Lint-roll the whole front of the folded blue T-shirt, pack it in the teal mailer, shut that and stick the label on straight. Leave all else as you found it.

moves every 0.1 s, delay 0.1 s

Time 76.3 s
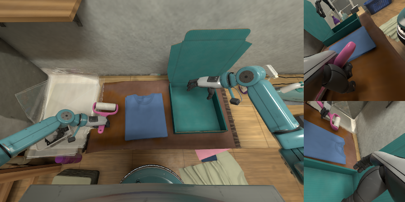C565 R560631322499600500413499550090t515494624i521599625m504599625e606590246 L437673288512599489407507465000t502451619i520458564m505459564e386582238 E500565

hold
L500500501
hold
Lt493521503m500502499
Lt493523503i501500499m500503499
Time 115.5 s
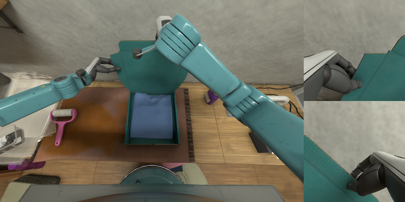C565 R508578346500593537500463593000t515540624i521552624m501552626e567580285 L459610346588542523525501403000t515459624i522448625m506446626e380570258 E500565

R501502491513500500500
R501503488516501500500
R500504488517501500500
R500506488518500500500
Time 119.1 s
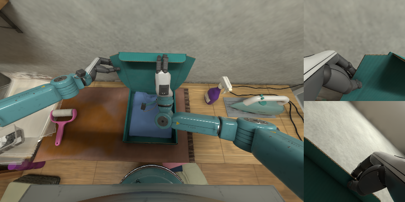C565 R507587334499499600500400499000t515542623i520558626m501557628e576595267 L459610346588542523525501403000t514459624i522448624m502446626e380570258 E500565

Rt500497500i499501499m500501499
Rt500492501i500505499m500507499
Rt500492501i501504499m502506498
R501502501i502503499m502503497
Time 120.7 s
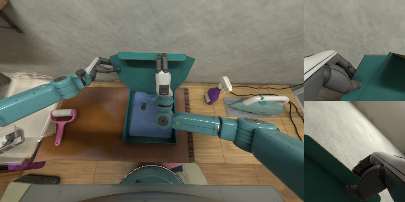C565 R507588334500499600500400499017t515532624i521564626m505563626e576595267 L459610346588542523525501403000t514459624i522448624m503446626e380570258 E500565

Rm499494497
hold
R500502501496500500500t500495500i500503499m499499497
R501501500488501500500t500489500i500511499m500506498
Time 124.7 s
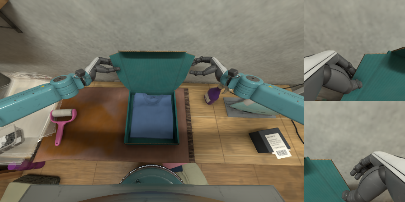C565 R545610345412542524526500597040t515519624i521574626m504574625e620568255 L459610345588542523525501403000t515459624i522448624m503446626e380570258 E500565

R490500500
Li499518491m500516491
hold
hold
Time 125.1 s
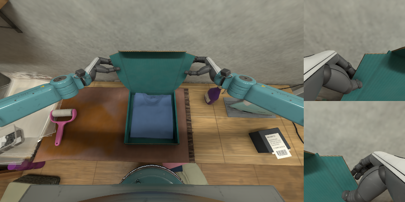C565 R541610345413542524526500596040t515519624i521574626m504574625e619569256 L459610345588542523525501403000t516459624i521448625m505446626e380570258 E500565

Lt507466482i499519490
hold
hold
Li500518491
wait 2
Li499519490
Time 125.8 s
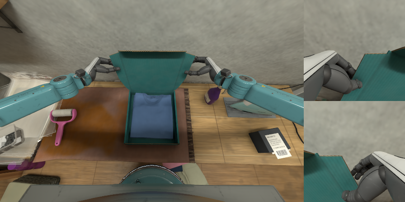C565 R541610345413542524526500596040t515519624i521574626m504574625e619569256 L459610345588542523525501403000t515459624i521448625m505446626e380570258 E500565

Rt500505500i500494500m500495500
hold
Ri500493499m500495500 Li500518491
Rt500504500i500493499m500495500
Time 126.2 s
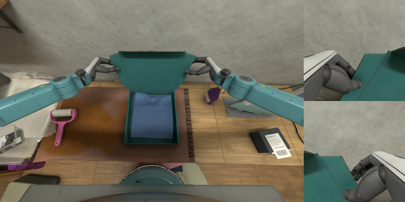C565 R541610345413542524526500596031t515523624i521568626m504569625e619569256 L459610346588542523525501403000t515459624i519448624m505447626e380570258 E500565

Rt500504500i500494500m500495500
Rt500504500m500495500
Rt500504500i500496500m500495500
Rt500504500i500495500m500495500
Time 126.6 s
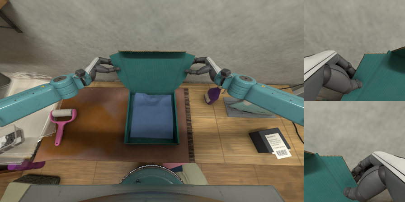C565 R541610345413542524526500596020t515528624i521562625m504563625e619569256 L459610345588542523525501403000t515459624i521448624m505446626e380570258 E500565

Rt500504500i500495500m500495500
Rt500504500i500495500m500495500
Rt500504500i500494500m500495500
Rt500505500i500494500m500495500
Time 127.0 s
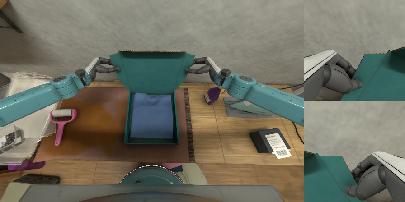C565 R541610345413542524526500596011t516532624i521556626m504558625e619569256 L459610345588542523525501403000t515459624i521448624m505446626e380570258 E500565

Rt500505500i500495500m500495500
Rt499505500m500495500
Rt499505500m500498500
Rt500506498i500494498m500498499
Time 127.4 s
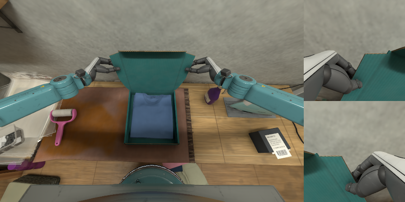C565 R541610345413542524526500596001t515537625i521552626m504553626e619568256 L459610345588542523525501403000t515459624i521448624m505446626e380570258 E500565

Rt502519492i499486494m500494496
Rt504529485i498478489m500489493
Rt504532483i497477488m501488493
Rt505532484i497477488
hold
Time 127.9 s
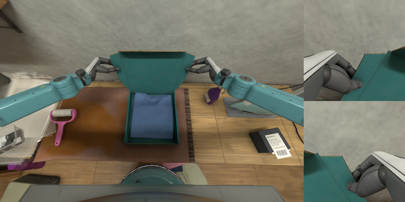C565 R541610345413542524526500597000t515539624i521550625m506552625e619569256 L459610345588542523525501403000t515459624i521448624m505446626e380570258 E500565

hold
R500500500
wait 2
R499500496500506500500 L501500497499494500500
R498500493500512500500 L502500493499488500500
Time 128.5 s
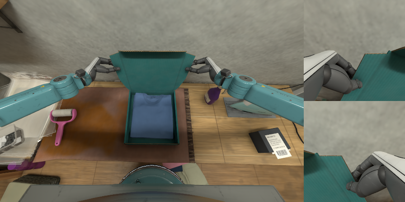C565 R541610345413542525527500596000t515539624i521550625m507552625e619569256 L459610345587542524526501403000t515459624i521448624m505446626e380570258 E500565

R497500491500515500500 L503500491500484500500
R495500491500517500500 L504500491500483500500
R494500491500518500500 L506500490500483499500
R492500491501518500500 L508500491500482499500
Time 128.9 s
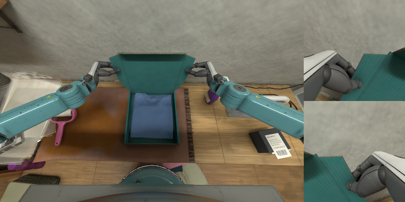C565 R541610342423543546552500586000t515539624i521549625m507553625e616577250 L459610342578543546550500414000t514458624i521447625m505445627e382578251 E500565

R491500491501517500500 L509500491500482499500m500519489
R489500492500517501500t507531484m498487493e479523498 L511500491500483499500e522523498
R487500493500518501500e474525501 L513500492500483499500t509469484i499520490m500521488e527524500
R485500493501518501500e469527501 L515500493500483499500e532526501
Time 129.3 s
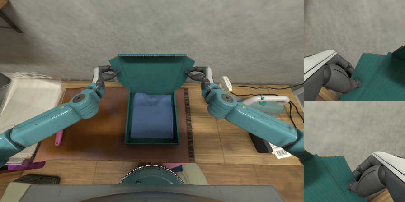C565 R540610340438543565572500569000t515540623i521550625m505554625e609586248 L460610340563543565572501430000t513456623i520446625m504443627e390587249 E500565

R483500493501517501500t505531485m500487494 L517500493500483499500t506469483m500518491e536527501
R481500494500517501500 L519500493500483499500e540526502
R480500495500516500500 L520501494500484499500e543524503
R479500495500516500500 L520502494500484498500e544522503
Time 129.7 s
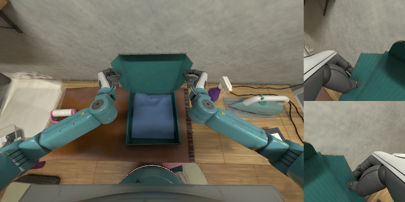C565 R538611338455543579587500550000t515542623i521552626m507554626e599594248 L463610338545543578586501449000t511455623i520445625m499442627e400595249 E500565

R479500494500516501500 L521502494500484498500e546519504
R479499493500515501500 L522502493499485499500e546515505
R478499494500513501500 L522501494499487499500
R479499495500509501500e462510499 L521501495500490499500
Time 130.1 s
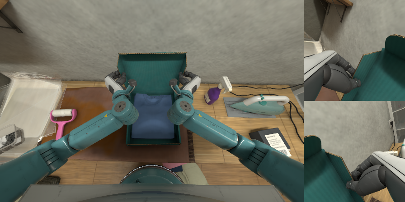C565 R533610336479543588597499523000t517540624i521553627m507553626e578603250 L468610336522542588597501475000t514456623i520443626m500445626e422603250 E500565

R483500497500504501500 L517500497
L513500499499501498500
hold
hold
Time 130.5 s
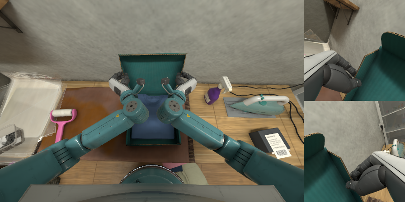C565 R532610335485543589599499517000t517541624i521554627m507554626e572604249 L469610335516542589598501482000t515456623i520442626m500444626e427604251 E500565

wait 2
Rt501523489i498478490m498490494 Lt503476489i500520492m504513494
Rt500508497i499492497m499497498 Lt501492497i500507498m502504499
Rt500499500i501500500m501500500 Lt500501500i500499500m499500500
Rt500498500i501499500m501500500 L509500500500503499500m499499500
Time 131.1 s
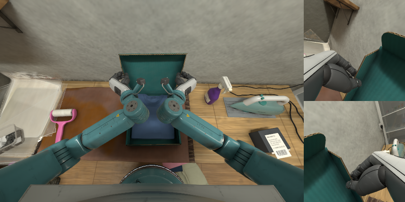C565 R531610335485542589598499517001t517541624i521558628m506556627e572604249 L470610335517542589598501481000t516456624i520439627m501442627e427604251 E500565

Rt500497500i500498499m501499499 Lt499503500i500501499m499500498
Rt500497500i499498499m500499498 Lt499503500i500502499m500501498
Rt499494501i499503499m500502498 Lt500507500i500500498m501498498
Rt499492501i499505498m499505498 Lt500510501i500499498m502497498
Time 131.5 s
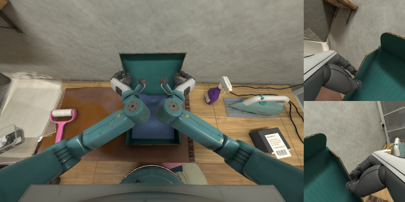C565 R530610335483542589598500519008t517538624i521562628m507559627e572604249 L471610335518542589598501480008t515459623i520434627m499438627e427604251 E500565

Rt498495501i500506497m498505498 Li501501498m504499497
Rt499497500i500505495m497502498 L503501500i501503498m504502497
Rt499499500i500501495 Lt500503500i501505498m505505497
Ri500498497m498497499 Li500506498m503506498
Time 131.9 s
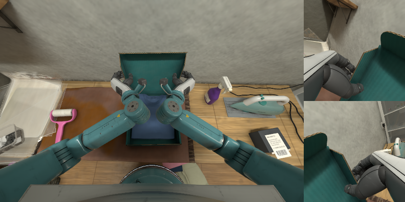C565 R529610335482543589598500519022t516532625i521570625m505567625e572604249 L471610335518542589598501479021t515467624i521431625m503433625e427604251 E500565

Ri500496499 Li500506499m503506499
Ri500494499m499495499 Li500506499m501507499
Ri500492500m500494499 Li500506499
Ri500492500m500493499 Li500506499m500507498
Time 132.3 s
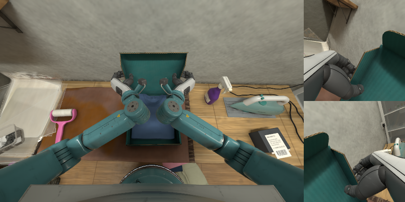C565 R529610335482542589598500519022t515531625i521569623m503566625e572604249 L471610335518542589598501480020t515469624i522433625m506435625e427604251 E500565

Ri500491500
Ri500491500m500494499 Li499506499
Ri500491500m501495499 Lm500506498
Ri499491499 Li499506499
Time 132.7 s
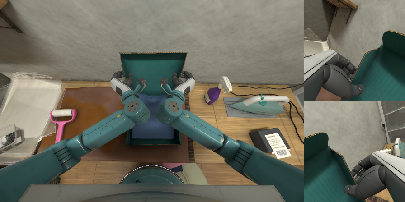C565 R529610335483542589598500519018t515531625i522565626m503562625e572604249 L471610335518542589598501480019t515469624i522434625m506437625e427604251 E500565

Li499506500m499506499
Ri499491498 Lm499507499
hold
Rm500499499 Lm499506498
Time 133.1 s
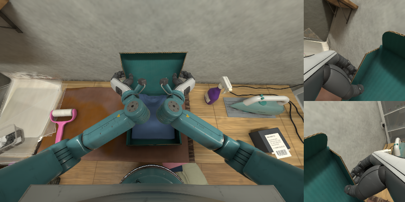C565 R529610335483542589598500519016t515531625i521564626m504561625e572604249 L471610335518542589598501480018t515469624i521435626m505437626e427604251 E500565

Ri499492497 Li500505498
Ri499492497
Ri500492497m501500500
Rm501501501 Lm500505497
R498501500500498500500t500497500i500494498m501504501 L502500500500502499500t500503500i500501498m500501497
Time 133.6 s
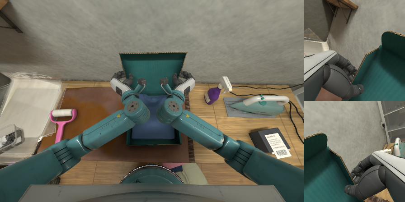C565 R529610335483542589598500519015t516531625i521563625m504560624e572604249 L471610335518542589598501480017t515469624i521435625m504438626e427604251 E500565

R504501498500494500500t500492500i499501498m500511500 L496500498500506499500t500509500i501494499m500494498
R511500495500490500500t500488500i499507499m500514500 L489500495500510500500t500511500i501489499m501491498
R517500492500488500500i499508499m499510500 L483499492500512500500i501489500m501490499
R520500491500486500500i500507500 L479500490500514500500i500493500m501493499e453487488
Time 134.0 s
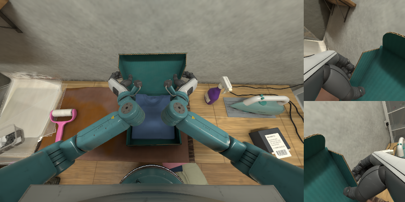C565 R532610333474542587596500529033t515523625i521568624m505572625e582602245 L468610334527542586595500470034t515478624i522427624m504430624e417603247 E500565

R522500490500485500500i500505500 L478500490500515500500i499499501m500496501
R521500489500484500500i501503501 L479500489500516500500i499502501m500499502
R519500489500485500500e546474488 L481500489500515500500i500503501
R516500491500488500500e538474492 L484500490500512500500
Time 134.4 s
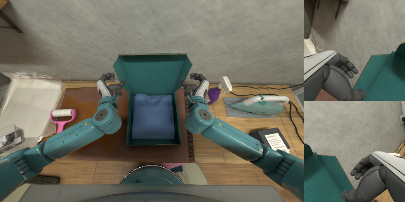C565 R541610328455542579587500549040t515519625i521574625m504575625e603593239 L460610329546542578586500450041t515480624i521424625m504425625e396594242 E500565

R509501494500493500500 L491500495500507500500
R503500498
hold
hold
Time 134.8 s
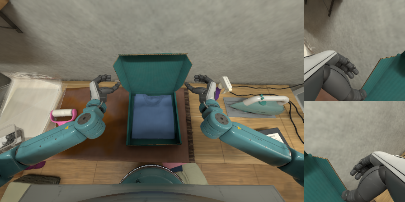C565 R544611326448542574582500557041t515519625i521574625m504575625e608589238 L457610327552542574582500442040t515480624i521426626m504425625e390590240 E500565

hold
R500500500
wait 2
L501500500
hold
L500500500
hold
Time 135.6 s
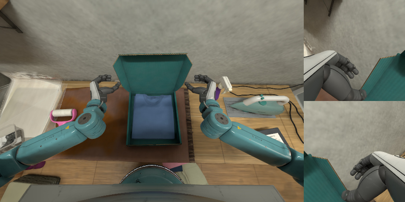C565 R544610326449542575582500557041t515519625i521574625m504575625e608589238 L457610327552542574582500442040t515480624i521426626m504425625e391590240 E500565

R502499501500499496500t500495500i500506500m500505500 L498499501499501504500t500506500i500494500m500495500
R506498502499496490500t500489500i500511500m500511500 L494498501498503510500t500512500i500489500m500489500
R510497504497494483500t500484500i500516500m500516500 L491497502497506517500t500516500i500484500m500484500
R512497505496492477500t500482500i500517500m500517500 L488496503496507522500t501518500i500483500m500483500e486484513
